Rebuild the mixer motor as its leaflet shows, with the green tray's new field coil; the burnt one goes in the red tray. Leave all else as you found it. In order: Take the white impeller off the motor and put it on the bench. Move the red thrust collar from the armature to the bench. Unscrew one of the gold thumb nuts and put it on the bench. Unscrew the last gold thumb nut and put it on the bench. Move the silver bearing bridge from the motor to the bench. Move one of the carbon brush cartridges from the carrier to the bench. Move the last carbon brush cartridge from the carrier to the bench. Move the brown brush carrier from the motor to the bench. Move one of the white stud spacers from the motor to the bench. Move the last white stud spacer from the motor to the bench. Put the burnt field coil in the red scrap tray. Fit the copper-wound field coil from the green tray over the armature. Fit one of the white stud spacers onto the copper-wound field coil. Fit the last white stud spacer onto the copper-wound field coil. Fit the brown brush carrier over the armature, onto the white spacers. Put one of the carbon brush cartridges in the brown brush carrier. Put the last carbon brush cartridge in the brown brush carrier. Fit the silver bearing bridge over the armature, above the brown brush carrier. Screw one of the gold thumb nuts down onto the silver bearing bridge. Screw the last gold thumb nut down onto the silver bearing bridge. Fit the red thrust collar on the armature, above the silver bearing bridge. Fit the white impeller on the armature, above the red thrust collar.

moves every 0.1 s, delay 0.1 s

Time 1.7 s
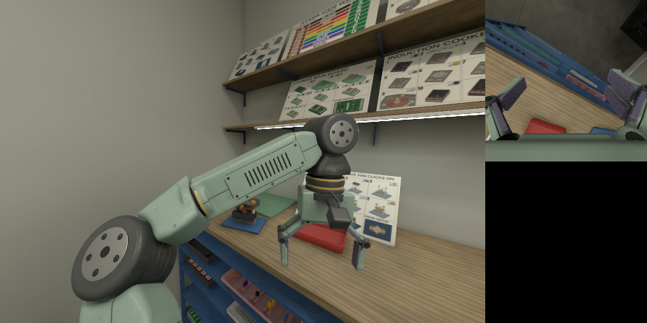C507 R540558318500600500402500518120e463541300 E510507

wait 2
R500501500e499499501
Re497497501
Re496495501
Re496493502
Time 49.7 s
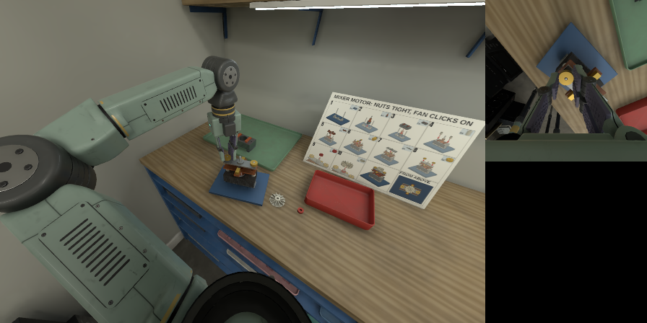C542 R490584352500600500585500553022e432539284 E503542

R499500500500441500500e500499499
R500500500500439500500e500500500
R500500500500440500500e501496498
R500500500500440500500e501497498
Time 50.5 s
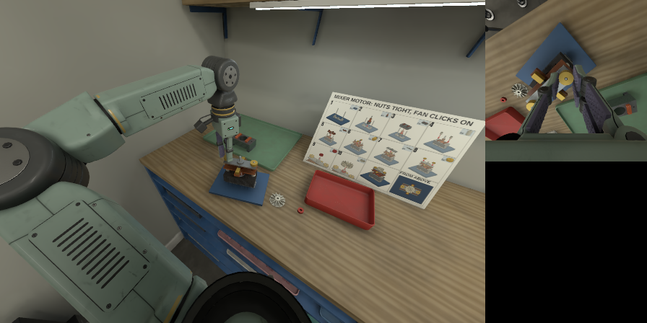C542 R490584352500600500450500587022e433536282 E503542

hold
R500500499500522500515
R500500499500545500508
R500500500500554500500
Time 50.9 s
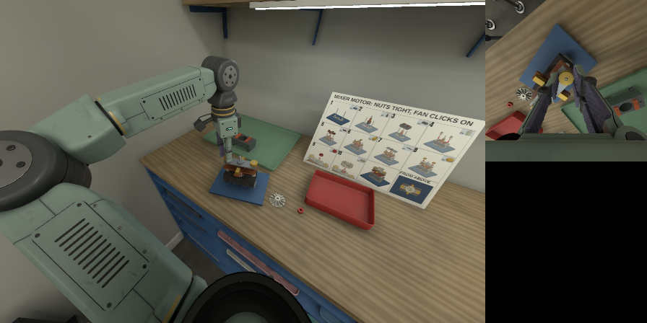C542 R490584352500600500469500595025e433537283 E503542

R500500500500555501500e495524512
R500500500500553501500
R499501500500554500500e499511506
R500501500500554500500e500503502
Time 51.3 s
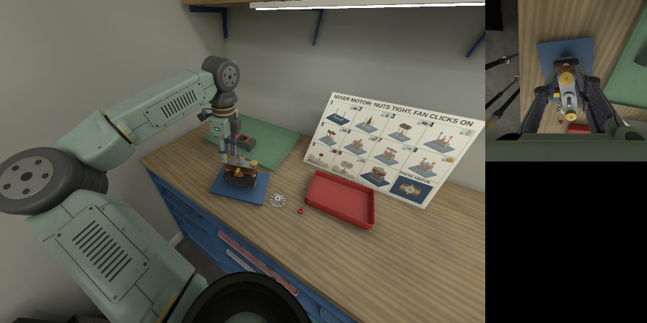C542 R490584352500600500547500588031e431546287 E503542

R500500500500555500500e500503502
R500500500500553500500e501500501
R500500500500555500500e500500500
R500499500500554500500e501497500
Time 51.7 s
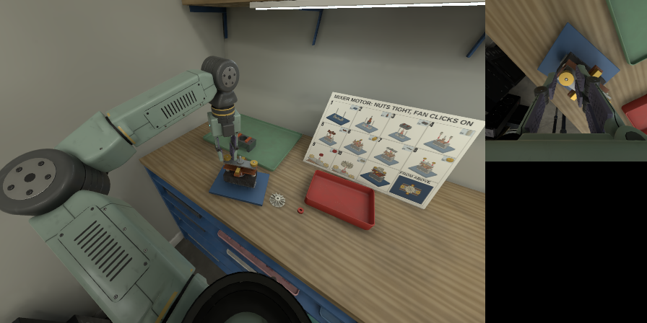C542 R489584352500600500597500526030e431548288 E503542

R500500501500555500500e501499501
R500500501500554500500e501498500
R500500500500554500500
R500500500500555500500e500500500
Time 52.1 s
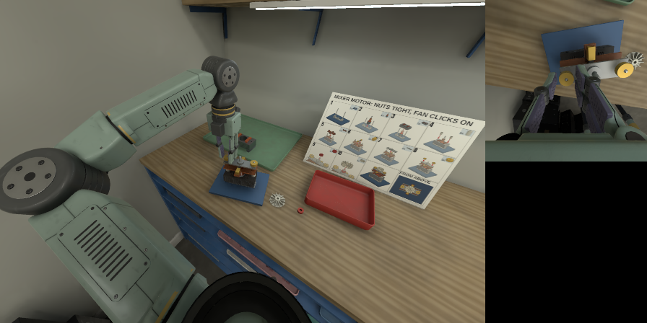C542 R490584352500600500586500449030e431547288 E503542

R500501500500555500500e500500500
R500500500500553500500e500496498
R500500500500554500500e500501500
R500500500500553500500e500498498
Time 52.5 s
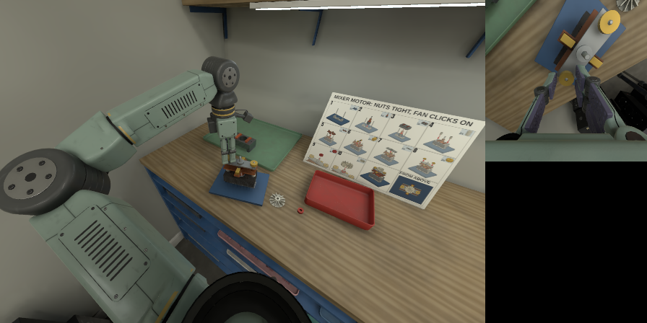C542 R490584352500600500521500402030e431548288 E503542

R500500500500551500500e500501500
R500499500500532500500
R501500500500512500500
hold
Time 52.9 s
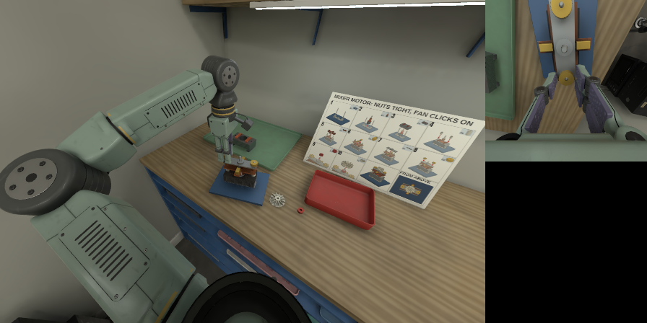C542 R490584352500600500464500407031e431548288 E503542

hold
R499500500500498500482
R499500500500493500500
R500500500500475500500
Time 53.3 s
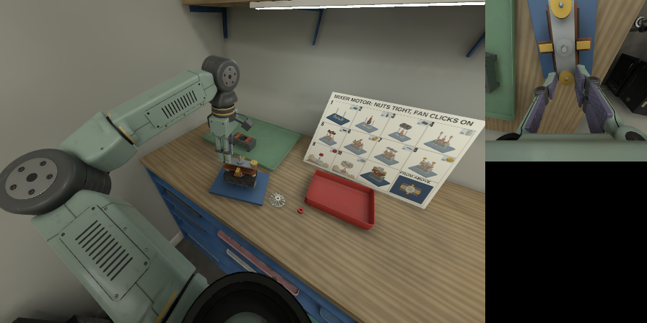C542 R490584352500600500466500406029e431548288 E503542

R500500500500455500500
R500500500500444500500
R500500500500441500500
R500500500501441500500e502488494
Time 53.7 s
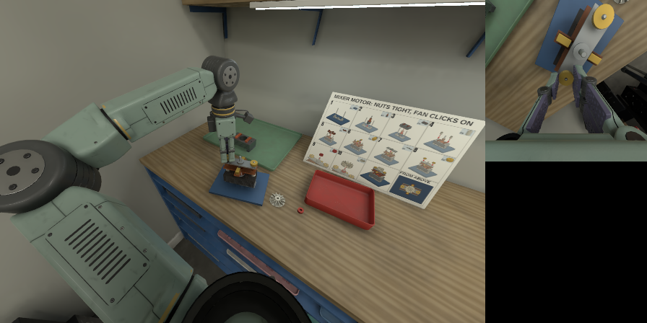C542 R490584352500600500531500405023e432542285 E503542

R500500500500440500500e501495498
R500500500500440500500e500499500
R500500500500441500500e500501500
R500500500500440500500e501499500
